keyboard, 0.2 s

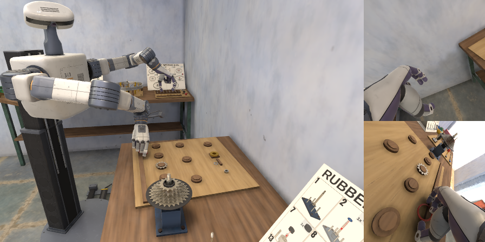R -182 515 896, -12 99 -3, 24 0 -97, 30, tips 16 16 107, 16 78 107, 6 44 74, -10 40 66, -21 39 59. L -88 290 1277, 1 100 -1, -95 1 -31, 55, tips 15 -12 124, 24 -82 125, 7 -82 125, -10 -40 66, -21 -39 59. Base. Camera 526, 0 36 93, 100 0 0

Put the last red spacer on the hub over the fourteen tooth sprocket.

R> x1 thumb 0 3 0 index 1 -3 1
